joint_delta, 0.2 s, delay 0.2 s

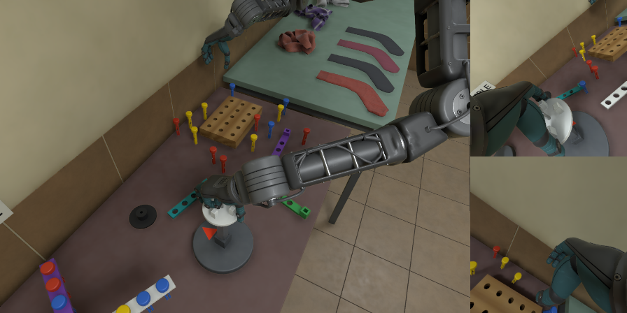R joints -30 12 -28 135 -41 -97 78, 282 -210 249, 0 0 -100, 57 -82 0, 60, tips 15 9 124, 21 84 125, 4 84 125, -12 85 122. L joints 17 47 -30 83 81 -56 -58, 511 315 197, 1 1 -100, -49 87 0, 91, tips 14 5 124, 24 -101 126, 6 -101 125, -10 -43 56. Torso joints 572. Base. Camera 668 667 797, -32 -59 -74, -89 46 2

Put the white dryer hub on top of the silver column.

Rt501500500i500500500m500500500r500500500 L499501500501500500501505t500504500i500497499m500495501r500500500 B500500500
